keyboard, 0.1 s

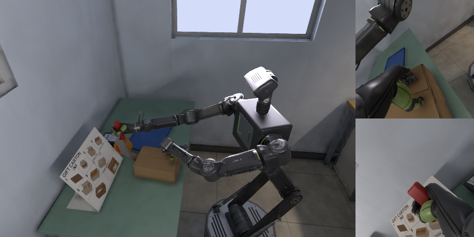R -403 878 1130, -55 -2 -84, -84 0 55, 0, tips 10 53 111, 19 32 102, 5 36 77, -8 26 75, -19 27 74. L -51 1058 1111, -1 100 0, -6 0 -100, 46, tips 16 -16 124, 21 -76 125, 4 -79 125, -12 -80 122, -28 -82 110. Base. Camera 1177, -1 57 82, 100 1 0

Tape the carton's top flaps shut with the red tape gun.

R> d8 f2 s3 q1 l1 L> z2
